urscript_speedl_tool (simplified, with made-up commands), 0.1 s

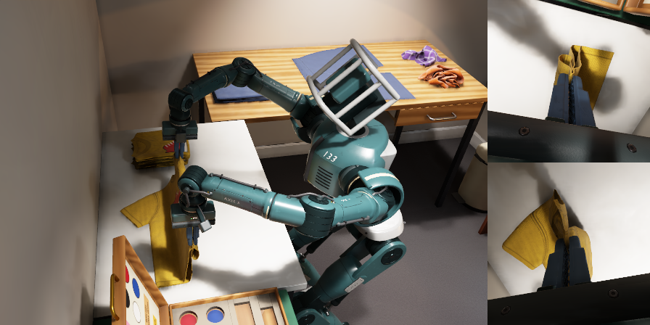R -184 927 1190, -7 100 -2, 97 8 21, 4. L -106 928 815, -4 100 -2, -98 -5 -21, 3. Base. Camera 1100, 2 63 78, 100 -4 0

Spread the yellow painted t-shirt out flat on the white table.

right: speedl(in_tool([0.001, 0.036, 0.038, 0.16, -0.02, 0.00]), a=5)
right: rq_move(255)
left: speedl(in_tool([0.003, -0.033, 0.040, -0.17, 0.02, 0.00]), a=5)
left: rq_move(247)
set_base([0.000, 0.000, 0.00])
